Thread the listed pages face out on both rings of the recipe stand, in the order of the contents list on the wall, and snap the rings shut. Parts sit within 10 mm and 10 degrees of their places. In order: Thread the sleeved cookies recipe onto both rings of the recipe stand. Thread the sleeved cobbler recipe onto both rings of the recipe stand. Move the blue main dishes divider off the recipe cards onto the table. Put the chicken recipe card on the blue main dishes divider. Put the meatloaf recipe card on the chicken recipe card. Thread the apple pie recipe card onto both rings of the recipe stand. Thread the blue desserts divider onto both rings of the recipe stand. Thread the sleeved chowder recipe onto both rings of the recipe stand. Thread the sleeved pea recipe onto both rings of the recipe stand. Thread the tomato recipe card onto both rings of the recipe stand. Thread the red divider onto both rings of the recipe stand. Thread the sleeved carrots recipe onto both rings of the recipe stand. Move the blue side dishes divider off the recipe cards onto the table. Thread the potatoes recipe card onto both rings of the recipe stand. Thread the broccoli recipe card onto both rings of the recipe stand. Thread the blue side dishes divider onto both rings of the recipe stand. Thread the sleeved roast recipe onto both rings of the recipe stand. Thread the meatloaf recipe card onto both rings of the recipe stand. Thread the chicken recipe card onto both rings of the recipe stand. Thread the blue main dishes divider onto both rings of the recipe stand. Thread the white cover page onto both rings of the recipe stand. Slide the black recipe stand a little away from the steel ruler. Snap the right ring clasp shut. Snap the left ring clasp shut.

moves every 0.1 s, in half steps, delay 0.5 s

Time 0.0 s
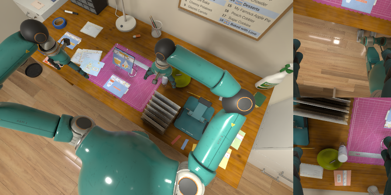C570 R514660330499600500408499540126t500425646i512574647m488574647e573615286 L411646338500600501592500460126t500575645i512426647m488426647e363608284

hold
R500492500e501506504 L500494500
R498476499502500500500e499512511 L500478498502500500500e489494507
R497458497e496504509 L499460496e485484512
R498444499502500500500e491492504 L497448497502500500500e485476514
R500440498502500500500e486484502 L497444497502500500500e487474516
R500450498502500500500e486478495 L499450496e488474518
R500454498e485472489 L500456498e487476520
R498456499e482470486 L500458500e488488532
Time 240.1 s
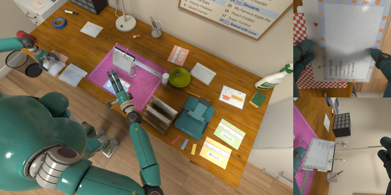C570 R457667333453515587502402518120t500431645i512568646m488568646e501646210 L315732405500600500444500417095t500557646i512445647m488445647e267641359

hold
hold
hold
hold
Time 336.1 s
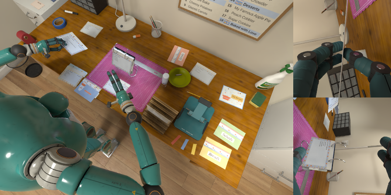C570 R457668333454515587502402518120t500431645i512568647m488568646e501646210 L366685414578537551462592492000t500508645i512496646m488495646e258660339

L616434485462488506500
L618438468465490515500
L616448454469494524500
L617452449473496530500
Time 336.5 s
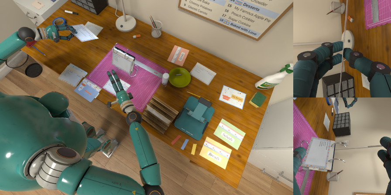C570 R457668333454515587502402518120t500431645i512568647m488568646e501646210 L389670423577543547468590470000t500508645i512496646m488495646e277666359

L620452455475498533500
L621454463477500531500
L612470469477502524500
L597492477480500518500
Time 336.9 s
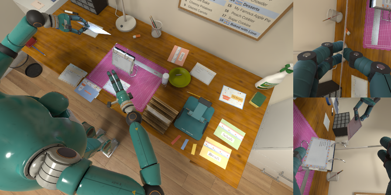C570 R457668333454515587502402518120t500431645i512568647m488568646e501646210 L413657418570560539466576444000t500508645i512496646m488495646e306661378

L578516482483500513500
L558528485486500510500
L538530488489500507500
L526522489493500504500
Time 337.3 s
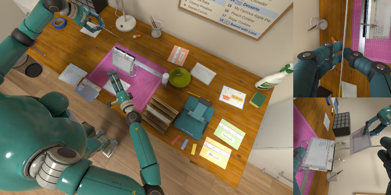C570 R457668333454515587502402518120t500431645i512568647m488568646e501646210 L439648408553581526452554431000t500508645i512496647m488495646e341644385

L513514493
hold
hold
L499500502
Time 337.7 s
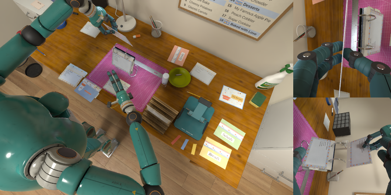C570 R457668333454515587502402518120t500431645i512568647m488568646e501646210 L454652404544588515447540425000t500508645i512496647m488495646e362636380

hold
hold
L498500492499498502500
L498502486497496503500
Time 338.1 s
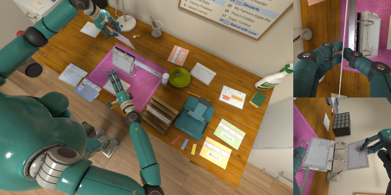C570 R457668333454515587502402518120t500431645i512568647m488568646e501646210 L456655402543589513446537425000t500508645i512496647m488495646e366636378

L497504482497494505500
L495504481500494506500
L495498479497496503500
L495494479494500500500
L493498479498502499500
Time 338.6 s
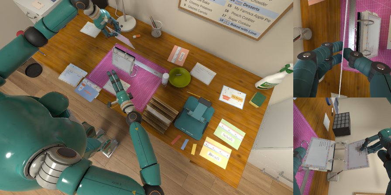C570 R457668333454515587502402518120t500431645i512568647m488568646e501646210 L456655402543589513446537424000t500508645i512496647m488495646e366636378

L490502478502500500500
L492504486
L497500495
hold
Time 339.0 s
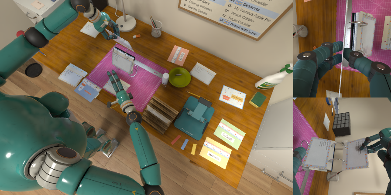C570 R457668333454515587502402518120t500431645i512568647m488568646e501646210 L455655398539591513448534422000t500508645i512496647m488495646e367636378

hold
hold
hold
L502500500
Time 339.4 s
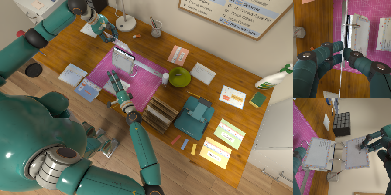C570 R457668333454515587502402518120t500431645i512568647m488568646e501646210 L454655394540591513448534421000t500508645i512496647m488495646e365638378

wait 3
L489502488503500497500
L479508476509498496500
L474516470516496490500
L474520463521494484500
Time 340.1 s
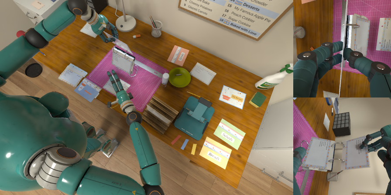C570 R457668333454515587502402518120t500431645i512568647m488568646e501646210 L454655394540591513448534421000t500508645i512496647m488495646e365638378

L476528463522496482500
L479534466523498484500
L488524478516500490500
hold
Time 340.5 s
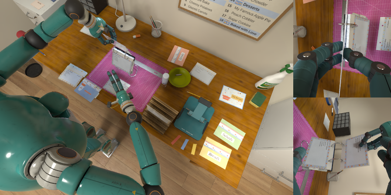C570 R457668333454515587502402518120t500431645i512568647m488568646e501646210 L451656391542589518450539423000t500508645i512496647m488495646e362641379

hold
hold
L494510493507500494500t500489494i500510495m500509496
L490522484517500487500t500496499i500504499m500503499e471522501
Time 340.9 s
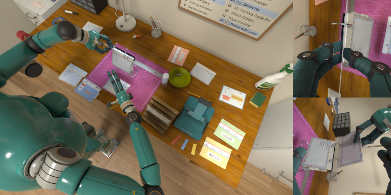C570 R457668333454515587502402518120t500431645i512568647m488568646e501646210 L446662384552579533458557429000t500508645i512496647m488495646e353651380

L486534479525500483500t500501500i500499500m500499500e462536497
L485538475528500480500t500502500i500498500m500498500
L486542477530498480500t500503500i500497500m500497500
L488544478532498479500t500504500i500496500m500496500
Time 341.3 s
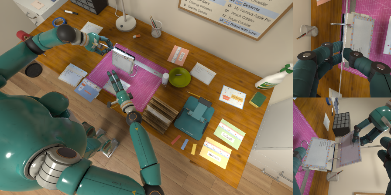C570 R457668333454515587502402518120t500431645i512568647m488568646e501646210 L446662383553578534459559431000t500508645i512496647m488495646e352652380

L489546482533500477500t500512500i500486500m500487500
L492548486533500477500t500512500i500485500m500485500
L496554493533500477500e461554471
L501558498533500477500e467552467
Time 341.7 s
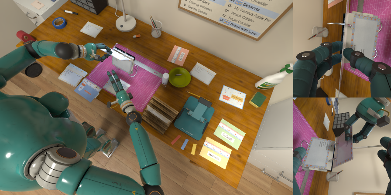C570 R457668333454515587502402518120t500431645i512568647m488568646e501646210 L443669379562562547467575443000t500511645i512494647m488493647e345660379

L503568505534500479500e470552464
L507572511531500484500e478548462
L508572514528500487500e487540466
L510572514526500489500e496532468
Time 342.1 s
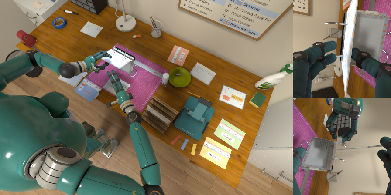C570 R457668333454515587502402518120t500431645i512568647m488568646e501646210 L442679376570538560482591463023t500522646i512481647m488481646e337672374

L507570511521502493500e501528473
L504560507515502496500e502522477
L494554500510500498500e497520480
L481540488
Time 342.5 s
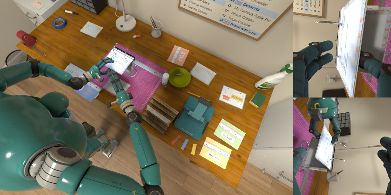C570 R457668333454515587502402518120t500431645i512568647m488568646e501646210 L443693377574514566495599485030t500524646i512478647m488477647e330683367

L459520469
L444498459
L449492462e457502494
L466494472
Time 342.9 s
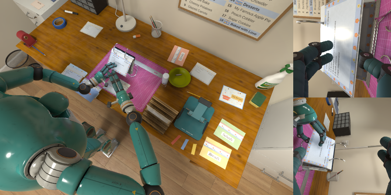C570 R457668333454515587502402518120t500431645i512568647m488568646e501646210 L444707379575501566499600500030t500524646i512477647m488477647e330689361

L484496486
hold
hold
hold
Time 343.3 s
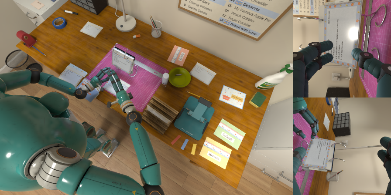C570 R457668333454515587502402518120t500431645i512568647m488568646e501646210 L435710372575500567500600500030t500524646i512477647m488477647e324692358

L503502497491500506500t500508500i500492500m500492500
L507504494483498513500t500516500i500483500m500483500
L511504493470500520500t500523500i500476500m500476500
L515508494459502527500t500526500i500473500m500473500e517478527
L515508496454504530500t500525500i500475500m500475500e526468539
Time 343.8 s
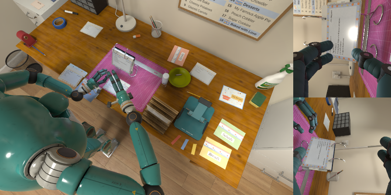C570 R457668333454515587502402518120t500431645i512568647m488568646e501646210 L431710370575500567500600500030t500524646i512477647m488477647e320692357

L517510494453506533500i500483499e533462541
L518510491453504535500e543460539
L518508489456500536500e556460533
L515512486457496540500
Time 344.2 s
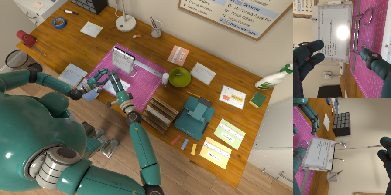C570 R457668333454515587502402518120t500431645i512568647m488568646e501646210 L433711369573519565489598484067t500543646i512459647m488458647e321692358

L514514484460494543500
L513512480462490547500
L511512479464488546500
L512512481464488546500
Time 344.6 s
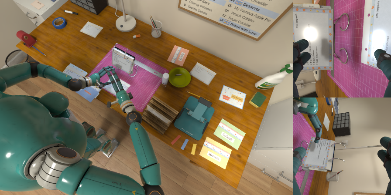C570 R457667333454515587502402518120t500431645i512568647m488568646e501646210 L437714367566556551466582454107t500563646i512438647m488438647e328684366

L512516482462488545500
L513524484461490541500
L514532488463492534500
L509534494475494523500
